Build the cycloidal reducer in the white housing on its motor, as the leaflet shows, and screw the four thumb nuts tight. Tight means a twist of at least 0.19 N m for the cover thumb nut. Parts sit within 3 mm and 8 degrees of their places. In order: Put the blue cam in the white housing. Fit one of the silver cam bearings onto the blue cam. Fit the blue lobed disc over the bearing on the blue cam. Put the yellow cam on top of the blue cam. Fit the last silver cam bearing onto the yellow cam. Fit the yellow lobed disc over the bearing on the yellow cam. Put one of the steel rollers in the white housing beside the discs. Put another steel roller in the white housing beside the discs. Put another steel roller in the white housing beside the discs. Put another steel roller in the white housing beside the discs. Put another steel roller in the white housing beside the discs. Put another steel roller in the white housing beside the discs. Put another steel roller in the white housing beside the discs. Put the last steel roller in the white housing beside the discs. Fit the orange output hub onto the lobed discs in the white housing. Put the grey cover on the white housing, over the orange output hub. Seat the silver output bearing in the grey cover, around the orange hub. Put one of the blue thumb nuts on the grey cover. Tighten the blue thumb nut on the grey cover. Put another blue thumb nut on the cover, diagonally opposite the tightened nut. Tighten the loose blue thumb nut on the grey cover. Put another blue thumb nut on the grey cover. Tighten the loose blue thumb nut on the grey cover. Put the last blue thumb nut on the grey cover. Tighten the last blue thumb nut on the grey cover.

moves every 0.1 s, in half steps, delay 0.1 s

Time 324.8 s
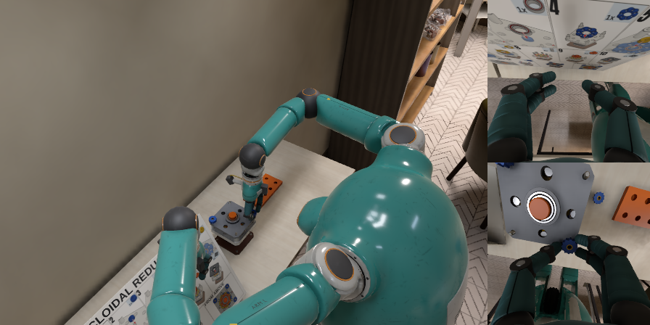C543 R503737450499600501529499596020t500480646i512518647m488517647e551677508 L467714374501600501559499581039t500529645i512473647m488473647e478643302

R500500500500406500500t500495500i500505500m500506500
R502500499500394500500t500497499m500504500
R503500501500392500500
R501500502500392500500
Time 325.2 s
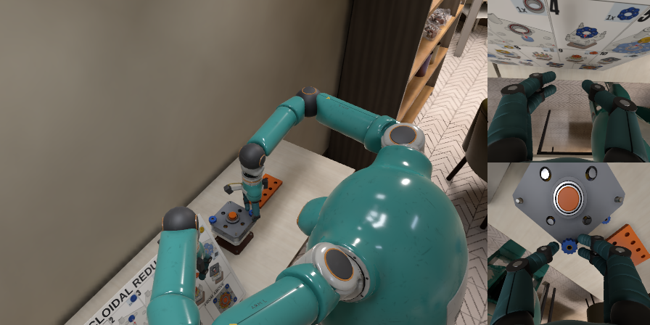C543 R503737450500600501470499595029t500476646i512522647m488522647e550676508 L467714374501600501559499581039t500529645i512473647m488473647e478643302

R500500500500390500500e500490500
R500500500500390500500
R500498500500390500500
R501500502500392500500
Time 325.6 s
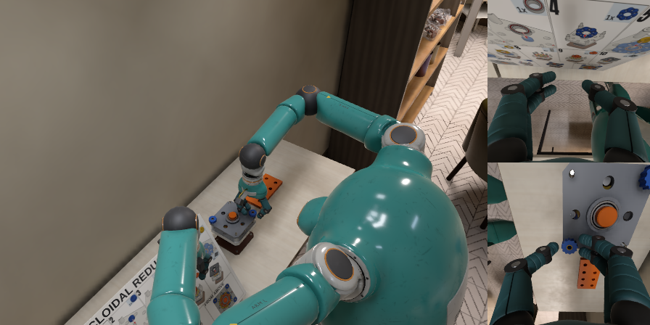C543 R504737451500600501406499534030t500476645i512523647m488523647e550674508 L467714374501600501559499581039t500529645i512473647m488473647e478643302

R499500503500392500500
R498500501500392500500e500492500
R500500500500390500500
R500500500500390500500
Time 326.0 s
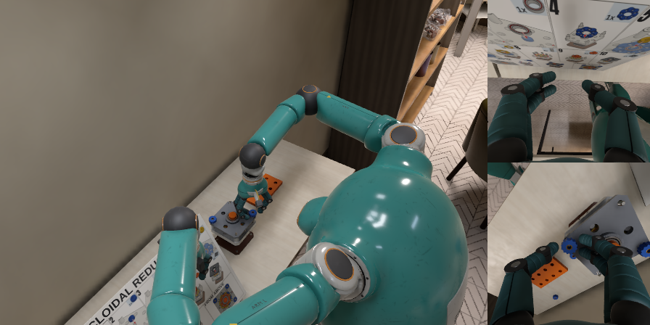C543 R503737451499600501411500454030t500476645i512523647m488523647e550673508 L467714374501600501559499581039t500529645i512473647m488473647e478643302

R500500500499392498500
R498500501500392500500
R500500500500390500500e500492500
R500500500500390500500
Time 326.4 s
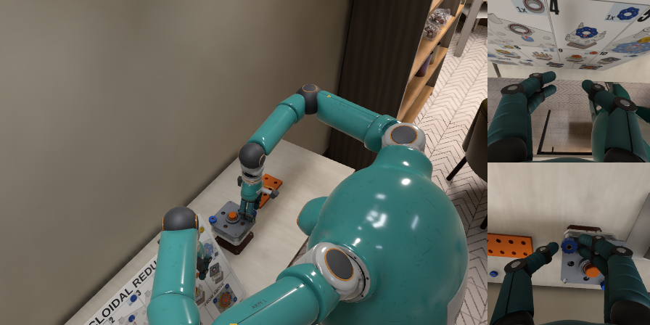C543 R503737451500600501473501404030t500476645i512523647m488523647e550673508 L467714374501600501559499581039t500529645i512473647m488473647e478643302

R498500501500392500500
R500500500500392500500
R499500498500390500500
R499500498500390500500e497492499
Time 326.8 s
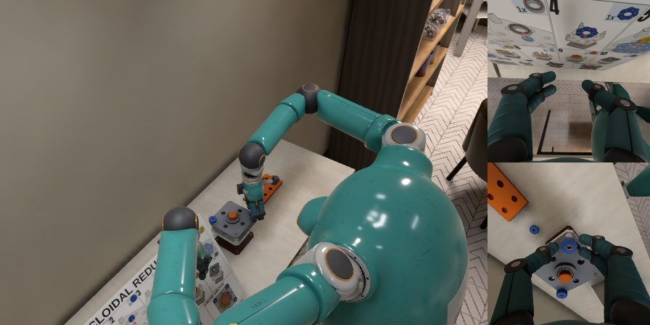C543 R503737451500600501552501415030t500476645i512523647m488523647e550673508 L467714374501600501559499581039t500529645i512473647m488473647e478643302

R500500500500392500500
R500498500500392500500
R500498500500390500500
R499500498500390500500
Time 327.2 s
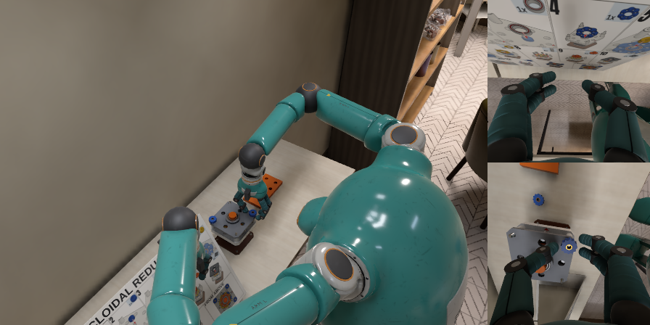C543 R503737451500600501598501480030t500476645i512523647m488523647e550672508 L467714374501600501559499581039t500529645i512473647m488473647e478643302

R499500498500390500500e500494500
R500500500500392500500
R502500499500400500500
R502502499500436500500
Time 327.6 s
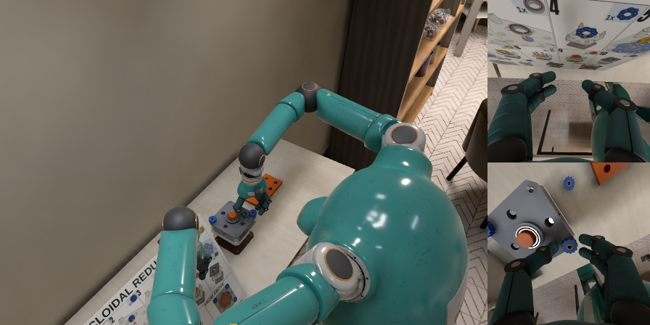C543 R503737451500600502587500550030t500476645i512523647m488523647e550671507 L467714374501600501559499581039t500529645i512473647m488473647e478643302

R500500500500476500500
hold
hold
Rt500503500i500495500m500496500
R500502500498502501500t500504500m500495500
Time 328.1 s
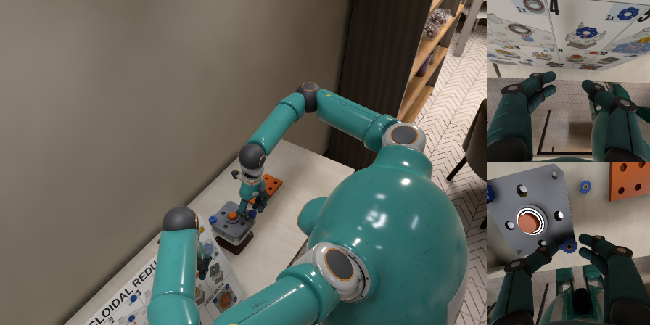C543 R503737450500600502569499572030t500476645i512523647m488523647e550672507 L467714374501600501559499581039t500529645i512473647m488473647e478643302

R500502500498504501500t500504500i500495500m500495500
R501500502500506500500t500504500i500494500m500495500
R500498500500510500500t500504500i500495500m500495500
R500500500500518500500t500499500i500494500m500495500
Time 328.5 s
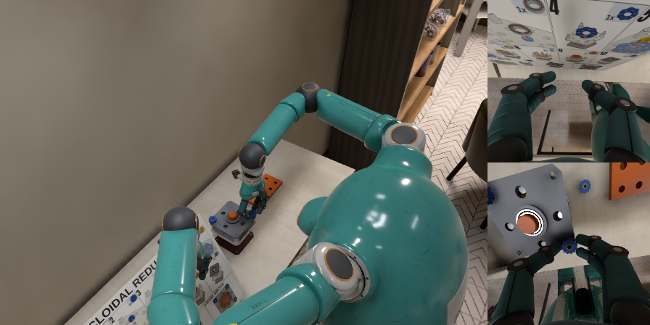C543 R503737451499600501572500570020t500480645i512517647m488517647e550672508 L467714374501600501559499581039t500529645i512473647m488473647e478643302

R500500500500542500500t500499500i500499500m500495500
R500500500500568500500t500503499i500497499m500498499e499496498
R500500500499588498500t500509498i500496498m500496498
R500500500500600500500t500513496i500493497m500493497
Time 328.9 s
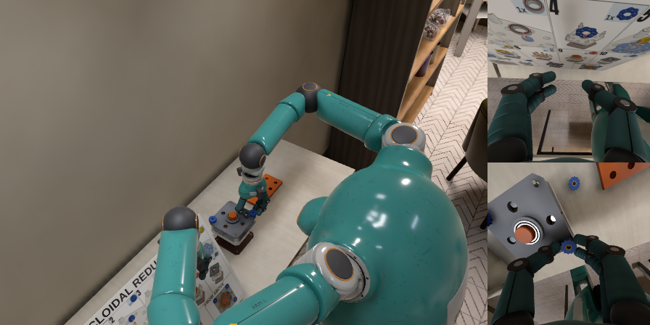C543 R503737451499600501593500538018t500480645i512515647m488515647e550672508 L467714374501600501559499581039t500529645i512473647m488473647e478643302

R500500500500604500500i500492497m500492497
R500500500500604500500i500492497m500491497
R500500500500606500500t500511496
R500500500502606499500e499496498
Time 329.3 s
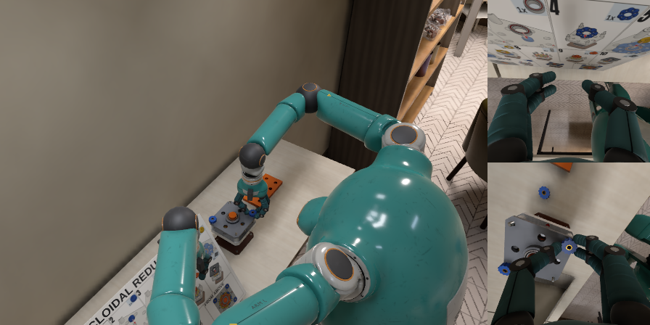C543 R503737451499600501592501461016t500482645i512515647m488515647e551673508 L467714374501600501559499581039t500529645i512473647m488473647e478643302

R500500500499604498500
R502498499500604500500
R502498499500606500500
R500500500500606500500
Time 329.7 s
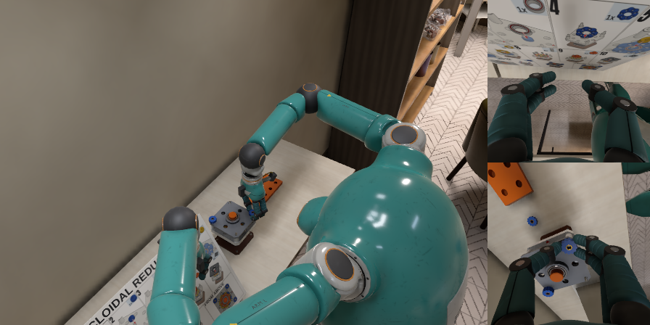C543 R503737451499600501538501407016t500482645i512514647m488515647e551673508 L467714374501600501559499581039t500529645i512473647m488473647e478643302

R500500500500606500500e498498501
R502498499500604500500
R502498499499604498500
R500500500499606498500
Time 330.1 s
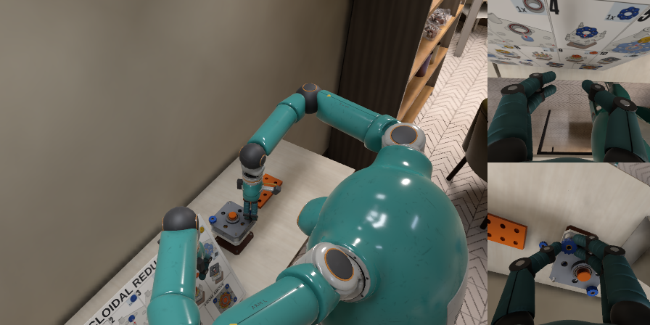C543 R504737451499600501461501408016t500482645i512514647m488515647e550673508 L467714374501600501559499581039t500529645i512473647m488473647e478643302

R502500499500606500500
R502498499500606500500
R500498500500604500500e499498498
R500500500500604500500
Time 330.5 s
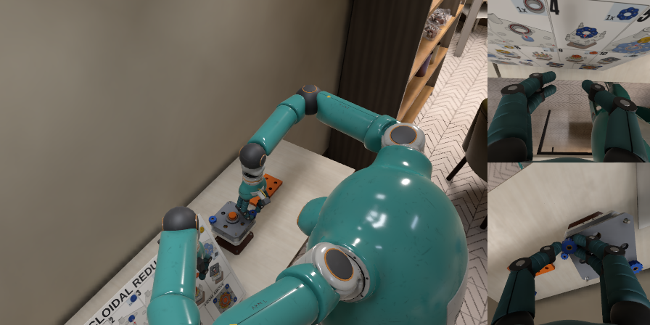C543 R504737451500600501407500464016t500482645i512514647m488515647e551674508 L467714374501600501559499581039t500529645i512473647m488473647e478643302

R502498499500606500500
R502498499500606500500
R499500498500604500500
R500498500500604500500e499498498
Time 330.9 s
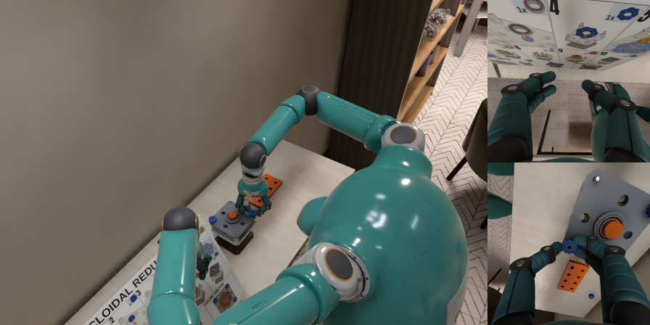C543 R504737451499600501409499541016t500482645i512515647m488515647e551676508 L467714374501600501559499581039t500529645i512473647m488473647e478643302

R500498500500606500500
R500498500499606498500
R500498500499606498500
R500498500502604499500
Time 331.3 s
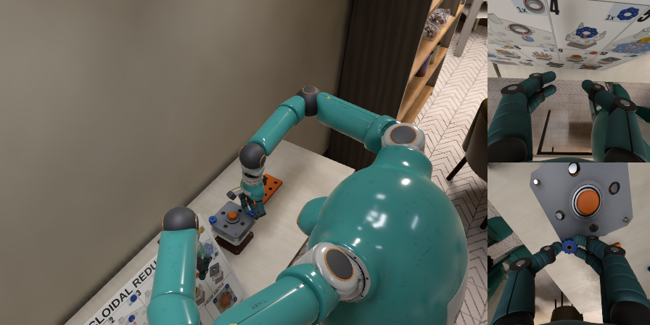C543 R503737451500600501465499594016t500482645i512515647m488515647e551676508 L467714374501600501559499581039t500529645i512473647m488473647e478643302

R500498500502604499500
R500498500500598500500
R500498500500562500500e500496500
R500498500500522500500
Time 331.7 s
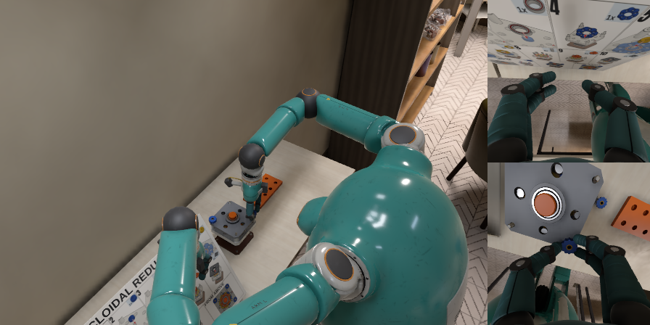C543 R503737451500600501536499593016t500482645i512515647m488515647e550677508 L467714374501600501559499581039t500529645i512473647m488473647e478643302

hold
hold
R502498499500498500500t500506498i500496499m500495498
R502498499500494500500t500501500i500499500m500499500
